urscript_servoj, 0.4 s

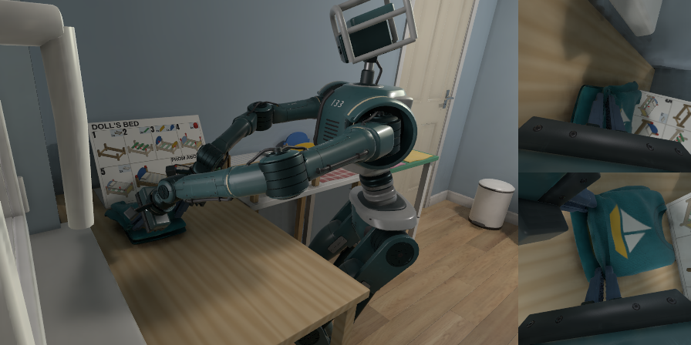R joints 84 -17 -105 49 -115 71 -145, 572 125 844, 48 -7 -88, 55 -75 36, 6. L joints 81 41 -103 73 -95 25 79, 668 202 841, 61 -37 -70, 43 -59 69, 7. Torso joints 355. Base. Camera 353 1020 1312, -2 -94 -35, -100 0 5
servoj([1.4721, -0.2988, -1.8373, 0.8621, -2.0038, 1.2365, -2.5269]) # right
rq_move(241) # right
servoj([1.4181, 0.7115, -1.7967, 1.2754, -1.6537, 0.4308, 1.3720]) # left
rq_move(239) # left
set_torso([0.355])
set_base([0.000, 0.000, 0.0000])

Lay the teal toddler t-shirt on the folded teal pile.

servoj([1.4748, -0.3221, -1.8229, 0.8426, -1.9822, 1.2570, -2.5342]) # right
rq_move(242) # right
servoj([1.4287, 0.7480, -1.7992, 1.3161, -1.6648, 0.4391, 1.3817]) # left
rq_move(238) # left
set_base([0.000, 0.000, -0.0003])
